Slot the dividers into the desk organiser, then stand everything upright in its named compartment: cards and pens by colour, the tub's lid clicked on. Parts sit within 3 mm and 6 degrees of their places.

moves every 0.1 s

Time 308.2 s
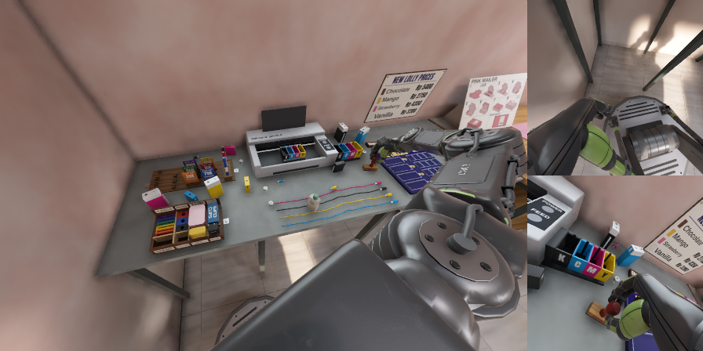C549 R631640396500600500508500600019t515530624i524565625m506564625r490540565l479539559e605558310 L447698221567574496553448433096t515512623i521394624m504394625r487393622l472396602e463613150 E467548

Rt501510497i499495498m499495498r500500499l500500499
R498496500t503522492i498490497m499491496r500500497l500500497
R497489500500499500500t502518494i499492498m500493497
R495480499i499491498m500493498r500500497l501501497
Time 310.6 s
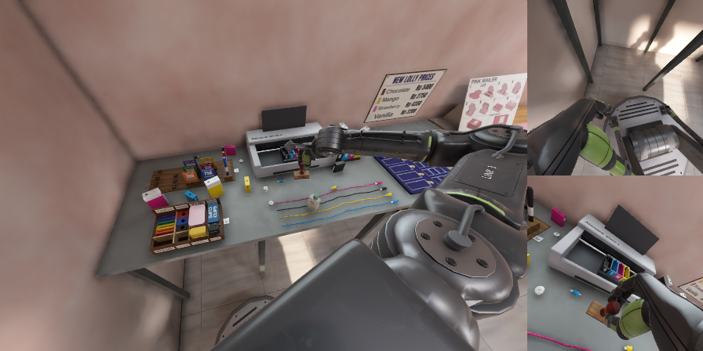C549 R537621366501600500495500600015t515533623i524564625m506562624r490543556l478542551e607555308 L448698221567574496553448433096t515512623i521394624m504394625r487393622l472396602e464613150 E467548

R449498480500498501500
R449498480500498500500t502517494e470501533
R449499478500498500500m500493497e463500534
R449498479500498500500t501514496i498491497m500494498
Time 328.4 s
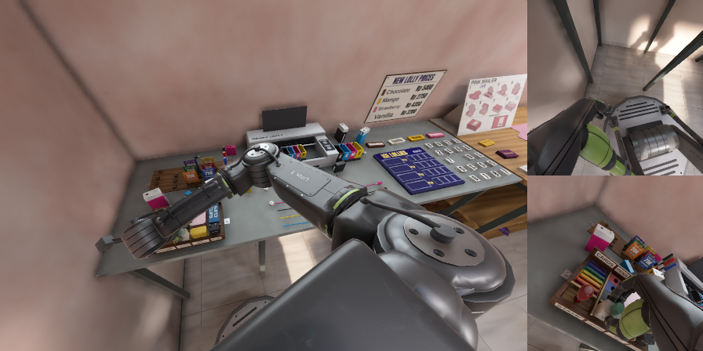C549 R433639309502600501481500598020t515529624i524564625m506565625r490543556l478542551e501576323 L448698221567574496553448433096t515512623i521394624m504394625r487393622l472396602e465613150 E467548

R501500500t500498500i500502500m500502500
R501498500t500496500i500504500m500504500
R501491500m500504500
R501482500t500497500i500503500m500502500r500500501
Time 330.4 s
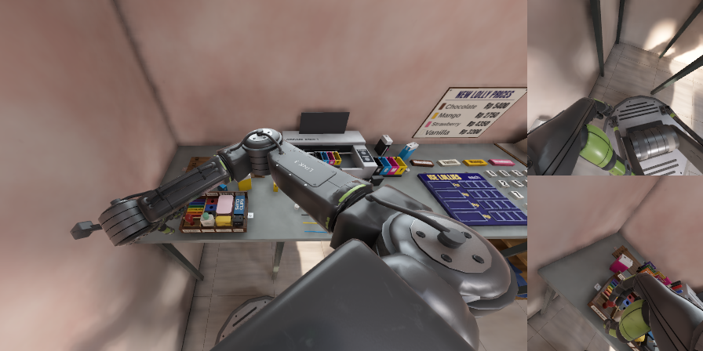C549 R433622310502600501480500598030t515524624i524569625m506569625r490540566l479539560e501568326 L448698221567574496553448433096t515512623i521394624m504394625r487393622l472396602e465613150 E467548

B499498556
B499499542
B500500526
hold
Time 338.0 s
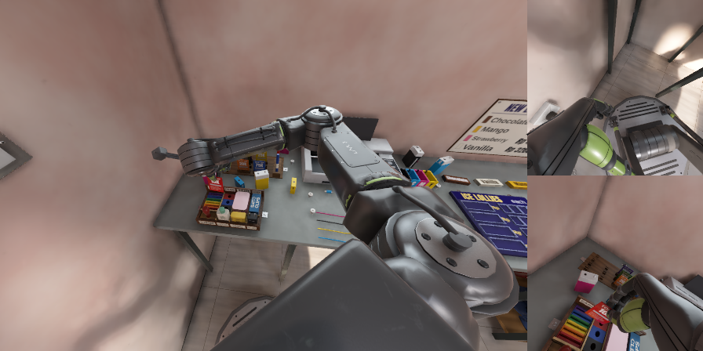C549 R458613345489599506514495599000t515540624i524553625m506552625r490542556l478541551e533561339 L448698221567574496553448433096t515512623i521394624m504394625r487393622l472396602e464613150 E467548

R482518475500500501500
R489519485500500501500
R496514494
R500506498
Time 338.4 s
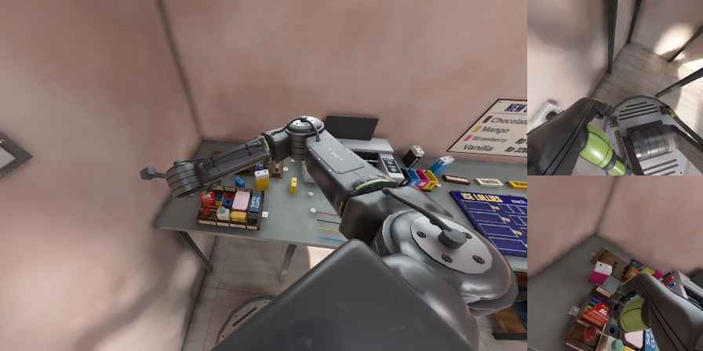C549 R453621338488599507514495599000t515540624i524553625m506552625r490542556l478541551e526567337 L448698221567574496553448433096t515512623i521394624m504394625r487393622l472396602e465613150 E467548

hold
hold
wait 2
R501499501
hold
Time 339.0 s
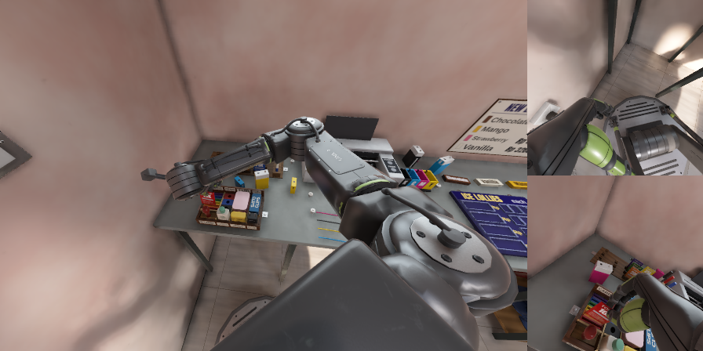C549 R453621338488599506514495599000t515540624i524553625m506552625r490542556l478541551e526567337 L448698221567574496553448433096t515512623i521394624m504394625r487393622l472396602e465613150 E467548

hold
R501499500
hold
R501500500
R501504498500498501500
R501508495500496501500
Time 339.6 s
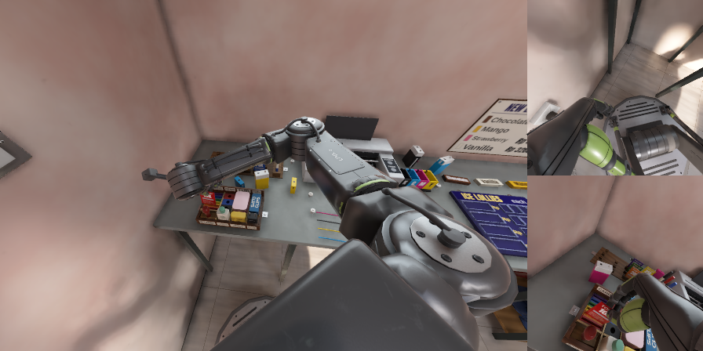C549 R453622338488599506513495599000t515540624i524553625m506552625r490542556l478541551e526567337 L448698221567574496553448433096t515512623i521394624m504394625r487393622l472396602e465613150 E467548

R501508496
R500507498
R500506500
R501505500
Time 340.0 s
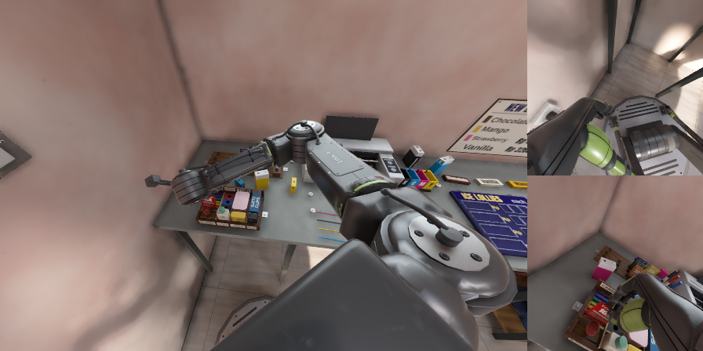C549 R453625337487599506510495599000t515540624i524553625m506552625r490542556l478541551e527569337 L448698221567574496553448433096t515512623i521394624m504394625r487393622l472396602e464613150 E467548

R503503500
R504502499t500510496i499496499r500501500
R502502499500500498500
R498503500499500496500
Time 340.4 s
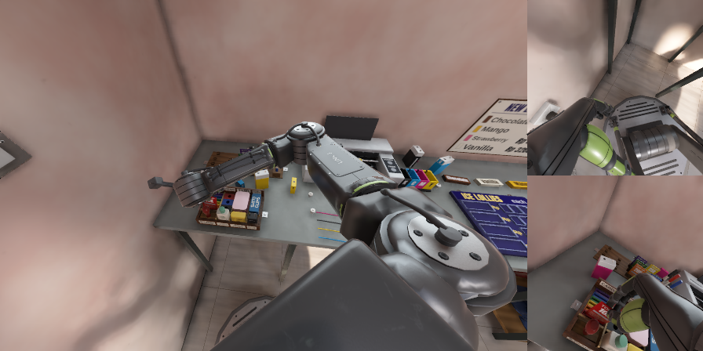C549 R454626336487599506510495599000t515540624i524553625m506552625r490543556l478541551e527570336 L448698221567574496553448433096t515512623i521394624m504394625r487393622l472396602e464613150 E467548

R494505501499500494500
R493506501499500493500
R494507500499500493500
R496507500500500495500
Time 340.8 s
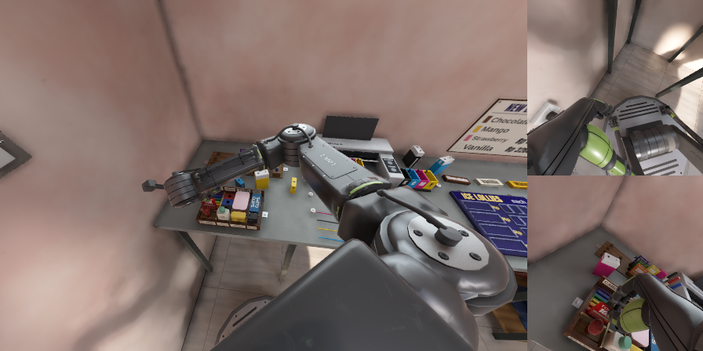C549 R452629337496600504510496599000t515540624i524553625m506552625r490543556l478541551e521570335 L448698221567574496553448433096t515512623i521394624m504394625r487393622l472396602e465613150 E467548

R498508500
R500508500e498501499
hold
hold
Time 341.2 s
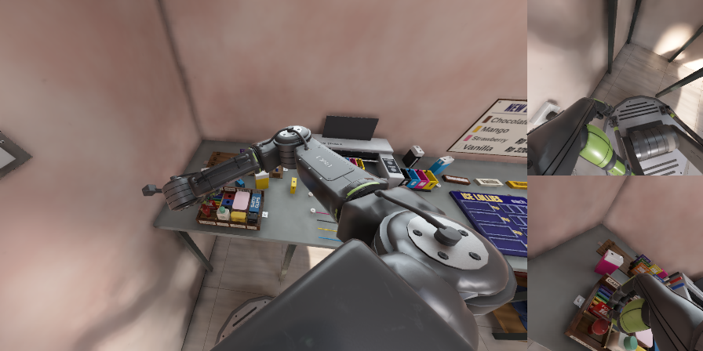C549 R451633337500600505510495599000t515540624i524553625m506552625r490543556l478541551e519571334 L448698221567574496553448433096t515512623i521394624m504394625r487393622l472396602e465613150 E467548

hold
R500500500t500505498i499498499m500497499
Rt500501500i500499500m500499500
Rt500498500i500502500m500502500
R501498500t500496500i500504500m500504500
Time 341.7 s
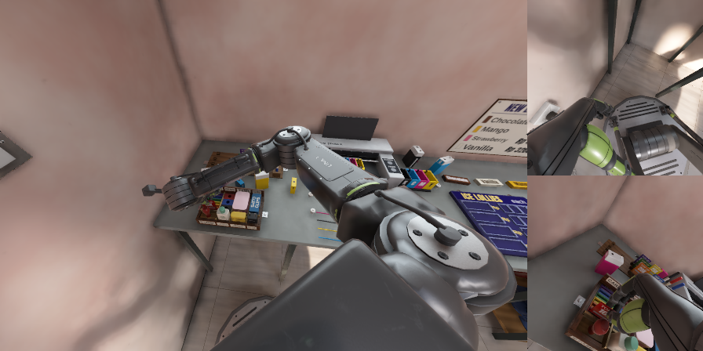C549 R451633337500600505510495599000t515538624i524553625m506553626r490543556l478541551e519571334 L448698221567574496553448433096t515512623i521394624m504394625r487393622l472396602e465613150 E467548

R502491502t500494500i500508500m500508500r500499502l500499501
R504483506i500506500m500507500r500498504l500499504
R510480517t500497500m500504500r500499503l500499503
R516481530r500499507l501499505
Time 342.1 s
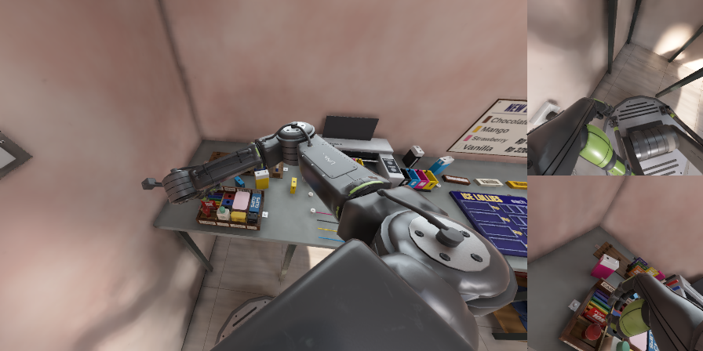C549 R453627340500600505510495599013t515533624i524560625m506561625r490541560l478540554e522568336 L448698221567574496553448433096t515512623i521394624m504394625r487393622l472396602e465613150 E467548

R521487540499501500500r500499505l501499504
R523493545r500499505l501499504e528490507
R524497548l500500502e529490506
R525498548501501500500e526493504
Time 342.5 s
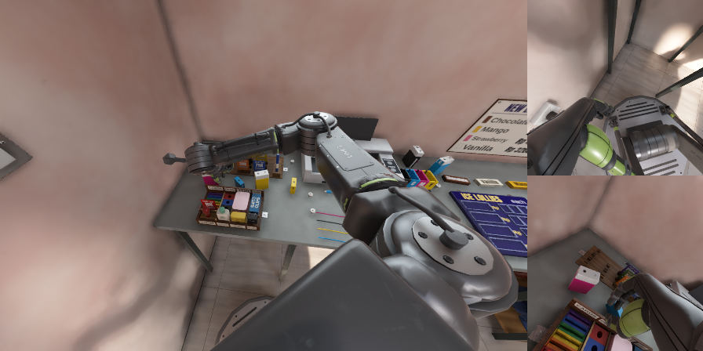C549 R462624359500600504511496599013t515533624i524561625m506561625r490540566l479539559e535564339 L448698221567574496553448433096t515512623i521394624m504394625r487393622l472396602e464613150 E467548

R525499548e524495503
R524498548
R525499547
R523498545501501500500
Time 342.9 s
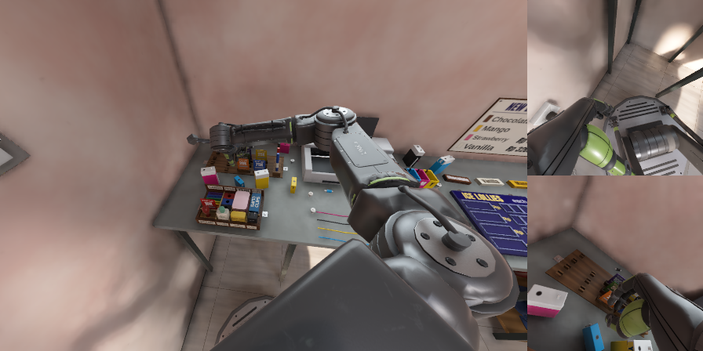C549 R473623380500600504512496599013t515533624i524561625m506561625r490540566l479539559e544562339 L448697221567574496553448433096t515512623i521394624m504394625r487393622l472396602e464613150 E467548

R518506536
R513513524
R506517512
R502517503t500504500i500496500m500495500e497505499
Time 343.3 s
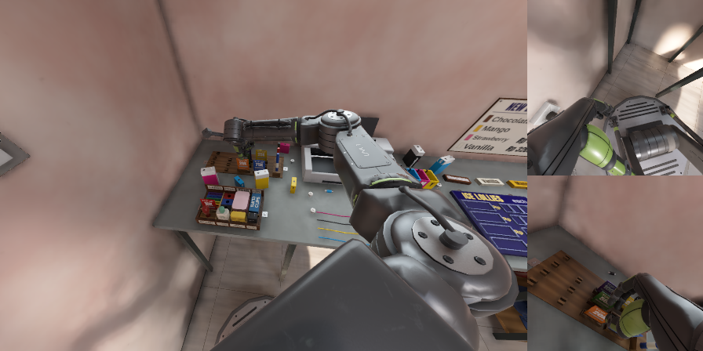C549 R479628391501600504513496599013t515533624i524561625m506561625r490540566l479539559e546564339 L448697220567574496553448433096t515512623i521394624m504394625r487393622l472396602e464613149 E467548

R499515499
R500510499i500495500m500494499
R500506499t500503500i500495500m500494499
Rt500503500i500495500m500495500
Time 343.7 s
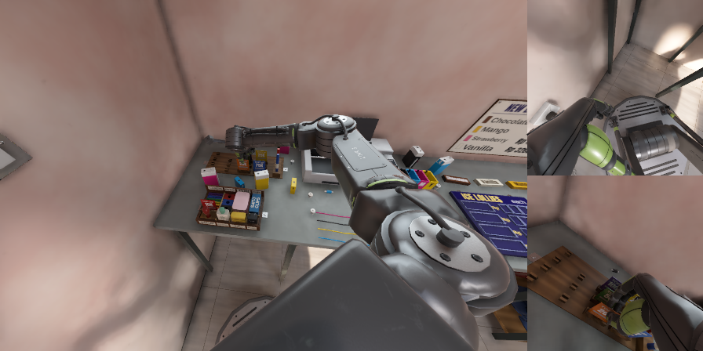C549 R479634391501600505512495599002t515537624i524555625m506554625r490540566l479539559e545567339 L448698221567574496553448433096t515512623i521394624m504394625r487393622l472396602e464613150 E467548

Rt500503500i500495500
Rt500501500i500499500m500500499
Rt501505498i499498498m500498498r500500499
Rt501509497i499497498m500496498r500500497l500500497
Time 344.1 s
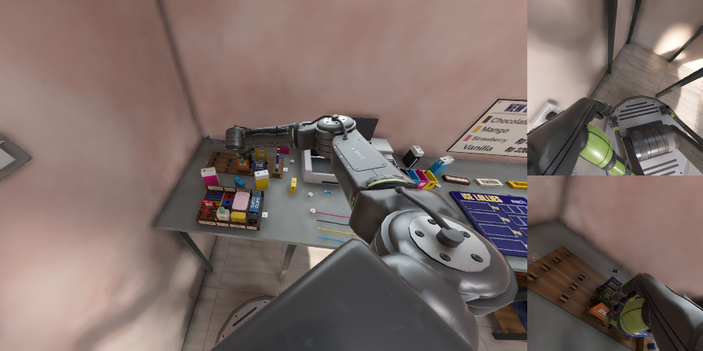C549 R479634391500600505513495599000t515538624i524552625m506552625r490540566l479539559e545567339 L448698221567574496553448433096t515512623i521394624m504394625r487393622l472396602e464613150 E467548

Rt501510496i499496498m500495498l501500497
Rr500500497
R500499498r500500497l501501498
Rl501501498
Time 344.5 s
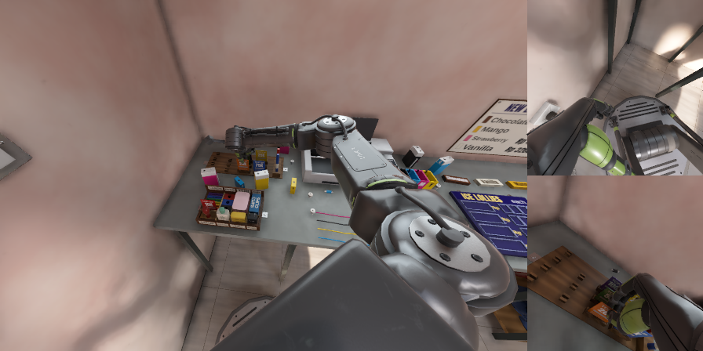C549 R479634391500600505513495599000t515539623i524552625m507552625r490540562l479540556e545567339 L448698221567574496553448433096t515512623i521394624m504394625r487393622l472396602e464613150 E467548

Rr500500497l500500498
Rr500500497l500500498
hold
Rm499495497r500501498l500501498
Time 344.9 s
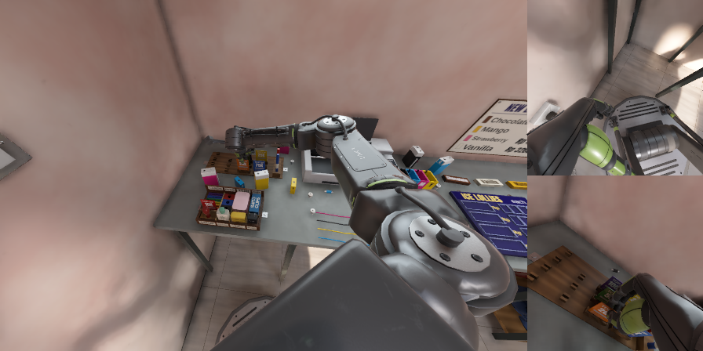C549 R479634391501600505513495599000t515539623i524552625m507552625r491540559l479540553e545567339 L448698221567574496553448433096t515512623i521394624m504394625r487393622l472396602e464613150 E467548

R500494499
R500486499
R500477498r499501499l500501499
R499470496
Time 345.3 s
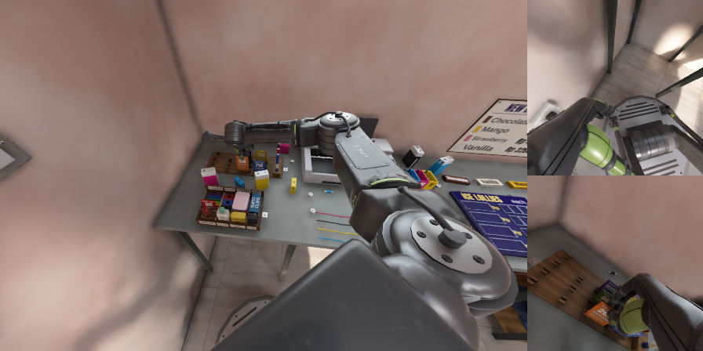C549 R479628391500600505513495599000t515539623i524552625m506551624r490541557l478541552e546565339 L448698221567574496553448433096t515512623i521394624m504394625r487393622l472396602e464613150 E467548

R495467490500500501500
R491469480r500501499e502485501
R486475470500500502500e499489501
R482483462500500502500e493492501
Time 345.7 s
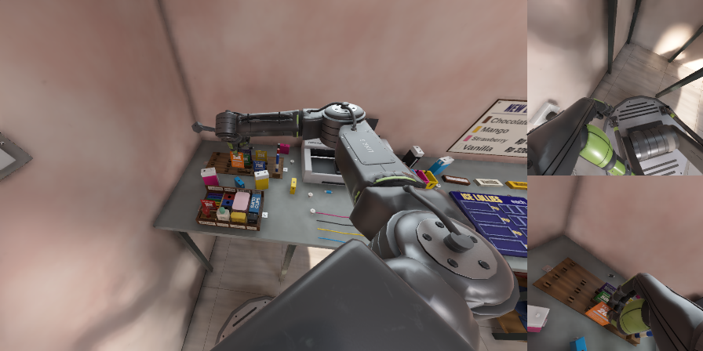C549 R474616381498600505513495599000t515539623i524552625m506551624r490542556l478542551e547559339 L448698221567574496553448433096t515512623i521394624m504394625r487393622l472396602e464613150 E467548

R480490457500500503500
R479492455501500503500
R478495454500500503500
R478495454500500503500
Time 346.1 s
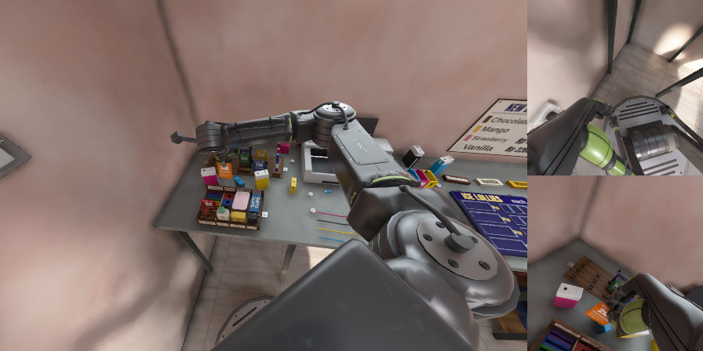C549 R464613362493600506513495599000t515539623i524552625m506551624r490542556l478542551e541559340 L448698221567574496553448433096t515512623i521394624m504394625r487393622l472396602e464613150 E467548

R479496456500500503500e476502498
R480499457500500503500e474502497
R482507461500500503500e475506496
R485517467500500502500
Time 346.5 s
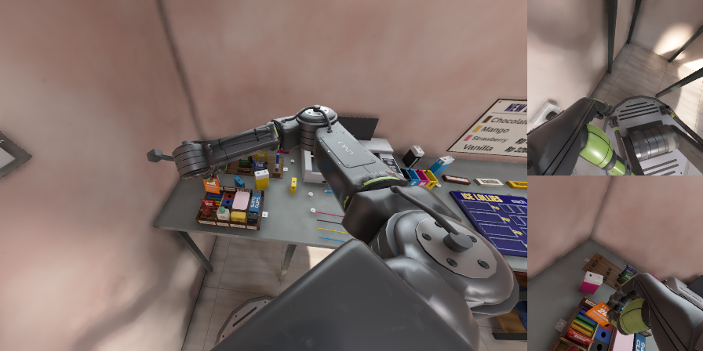C549 R455614345489599507513495599000t515539623i524552625m506551624r490542556l478542551e532561339 L448698221567574496553448433096t515512623i521394624m504394625r487393622l472396602e464613150 E467548

R490521478
R495519489500500501500
R499513497
R501506499
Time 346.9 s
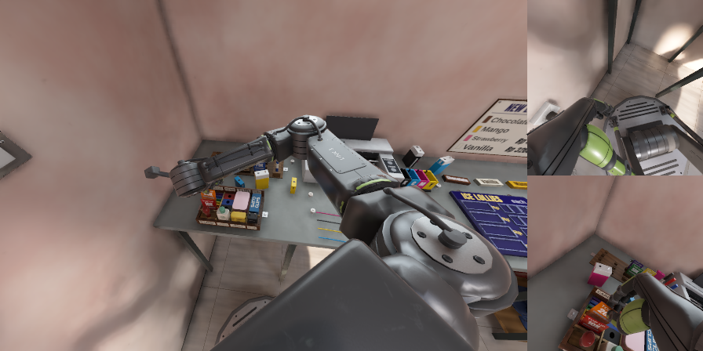C549 R453622340488599507513495599000t515539623i524552625m506551624r490542556l478542551e527566337 L448698221567574496553448433096t515512623i521394624m504394625r487393622l472396602e465613150 E467548

hold
hold
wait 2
R500499501
hold
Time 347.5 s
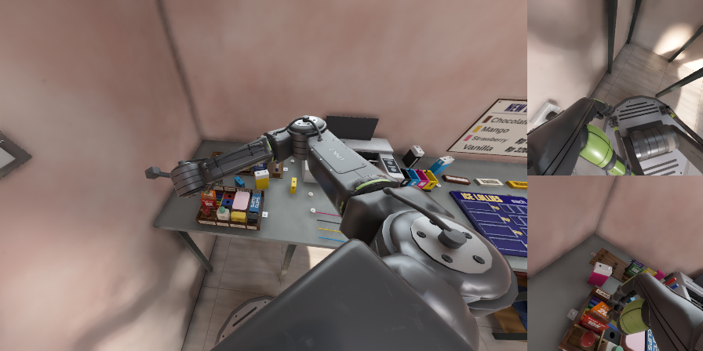C549 R453622341488599507513495599000t515539623i524552625m506551624r490542556l478542551e527566337 L448698221567574496553448433096t515512623i521394624m504394625r487393622l472396602e464613150 E467548

hold
R501499500
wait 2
R501502499501498500500
R501506498502496500500
R501507498501496500500
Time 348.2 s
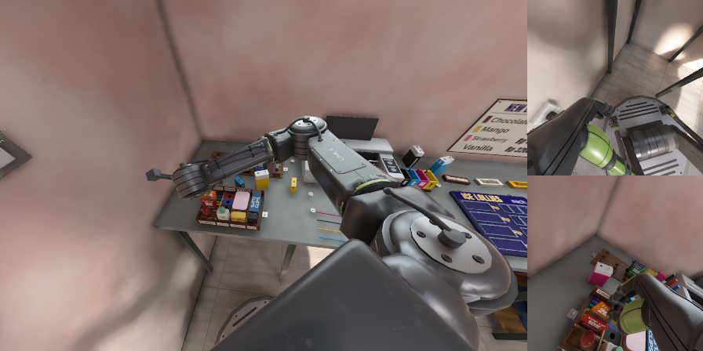C549 R453623340488599508511494599000t515539623i524552625m506551624r490542556l478542551e528567337 L448698221567574496553448433096t515512623i521394624m504394625r487393622l472396602e464613150 E467548

R500506499
R501505500
R501505500
R503504500
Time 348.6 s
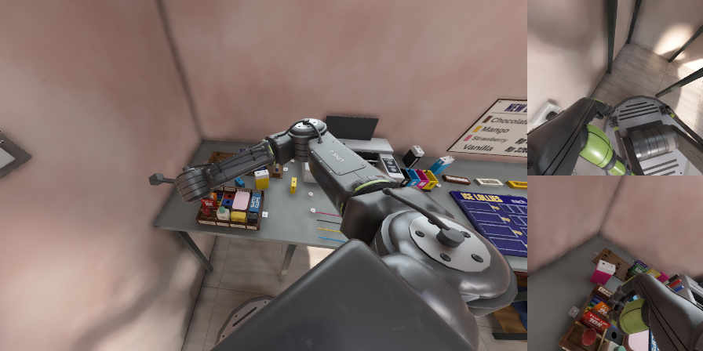C549 R453626340487599508509493599000t515539623i524552625m506551624r490542556l478542551e528568337 L448698221567574496553448433096t515512623i521394624m504394625r487393622l472396602e464613150 E467548

R504503499
R502502500500500498500
R498503500500500496500
R494504500500500494500
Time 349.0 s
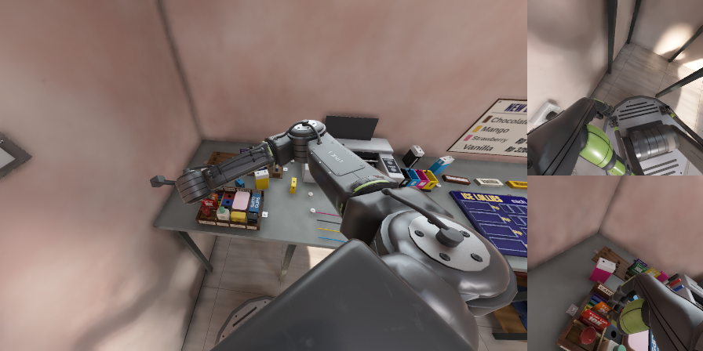C549 R454627340490599508509493599000t515539623i524552625m506551624r490542556l478542551e527569337 L448698221567574496553448433096t515512623i521394624m504394625r487393622l472396602e464613150 E467548

R493505501499500493500
R494504501499500493500
R495503500499500495500
hold
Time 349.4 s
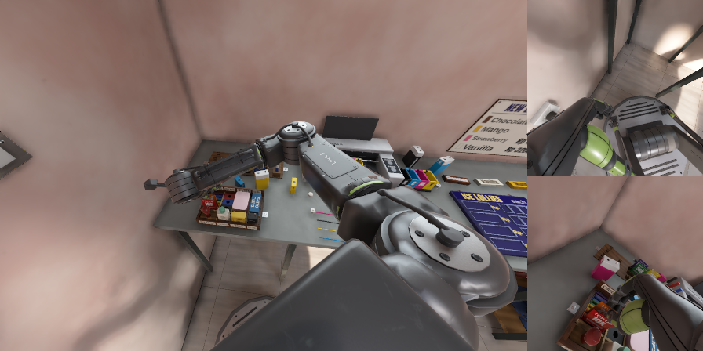C549 R452629340499600507508494599000t515539623i524552625m506551624r490542556l478542551e521569335 L448698221567574496553448433096t515512623i521394624m504394625r487393622l472396602e465613150 E467548

Rt500509497r500501499
hold
hold
Rt500505499i500498500m500498499
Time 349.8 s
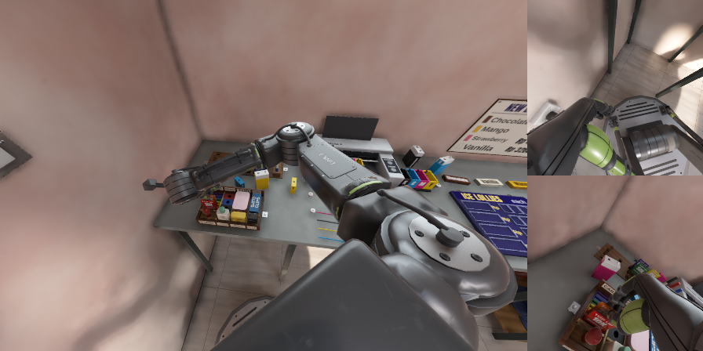C549 R451630340500600506508494599000t515539623i524552625m506551624r490543556l478542551e521569335 L448698221567574496553448433096t515512623i521394624m504394625r487393622l472396602e464613150 E467548

R500500500t501500500i500500501m500499500
Rt500498500i500502500m500502500r500499500
R501499500t500496500i500504499m500504500e498496500
R503493502i500505499m500505499
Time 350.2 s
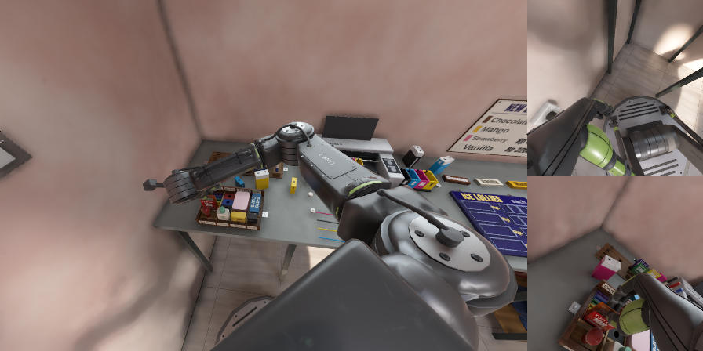C549 R451630340500600506508494599001t515537624i524553625m506553624r490542556l478542551e521569335 L448698221567574496553448433096t515512623i521394624m504394625r487393622l472396602e465613150 E467548

R505486506i500505500m500506500r500500502l500499501
R513486517i500504500r500499504
R521490529500501500500t500499500m500503501r500498507l500498505
R528495537t500498501i500502501m500502501l500499504
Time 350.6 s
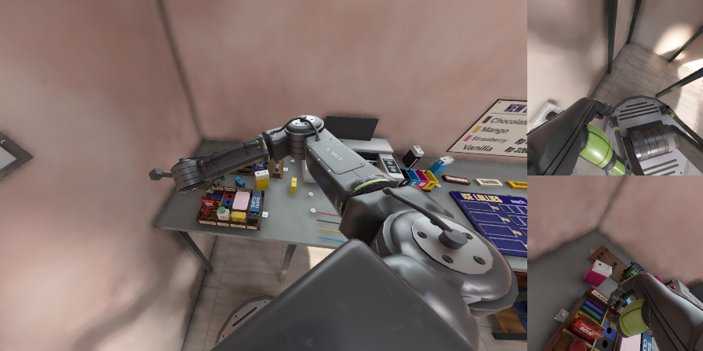C549 R456625348500600506509494599010t515535624i524559625m506559624r490541560l478540553e528566337 L448698221567574496553448433096t515512623i521394624m504394625r487393622l472396602e465613150 E467548

R531497541500501500500r500500504e536491507
R532498543r500500502l501500502e534491505
R531498542500501500500r500500502e533492503
R530498541r500500502l500500502
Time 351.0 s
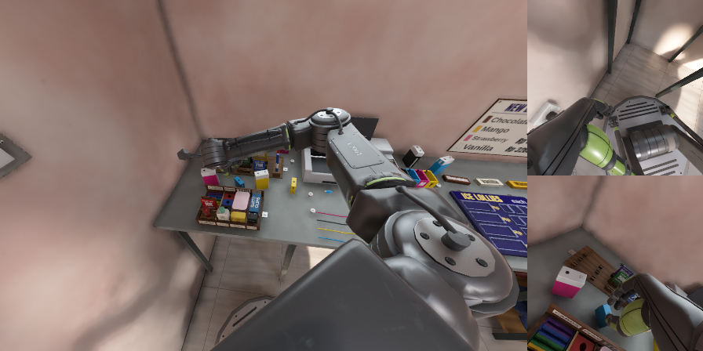C549 R469625365500600506510494599013t515533625i524561626m506561625r490540564l479540557e542562339 L448698221567574496553448433096t515512623i521394624m504394625r487393622l472396602e464613150 E467548

R530498542500501500500l500500502
R531498542500501500500
R531498542500501500500
R531498542500501500500l500499501e519497498
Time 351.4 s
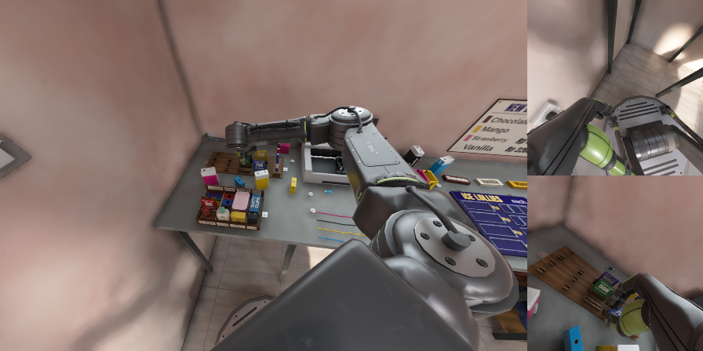C549 R481624381500600505511495599013t515533625i524561626m506561625r490540566l478540559e553561339 L448698221567574496553448433096t515512623i521394624m504394625r487393622l472396602e464613150 E467548

R530498542500501500500e516494498
R529498540500501500500
R527500538
R521506529
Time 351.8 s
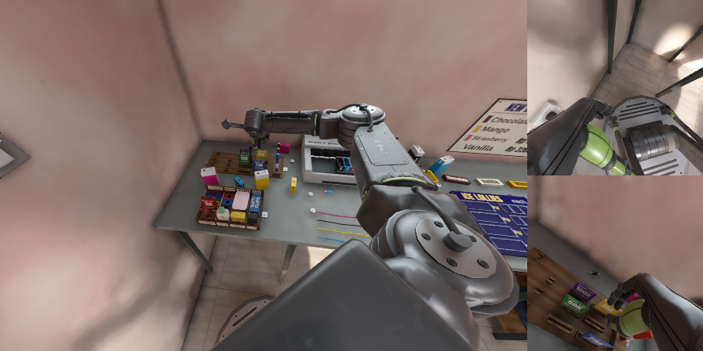C549 R495624401501600504512496599013t515533625i524561626m506561625r490540566l478539560e558560338 L448698221567574496553448433096t515512623i521394624m504394625r487393622l472396602e464613150 E467548

R514513518
R506517508
R501517502t500506500i500494500m500495500
R499513499
